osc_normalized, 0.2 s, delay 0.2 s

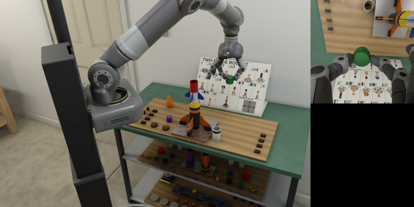R 658 94 318, 2 0 -100, -65 76 -1, 30, tips 0 -29 176, 30 98 175, 0 25 178, -30 95 177. Base. Camera -65 -970 912, 26 83 -50, 94 -34 -9

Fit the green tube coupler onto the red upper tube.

[-0.292, 0.116, 0.112, 0.000, 0.000, 0.000, 0.79, 0.000, 0.000, 0.000, 0.000, 0.000, 0.000, 0.000, 0.000, 0.000, 0.000, 0.000, 0.000, 0.000, 0.000, 0.000]
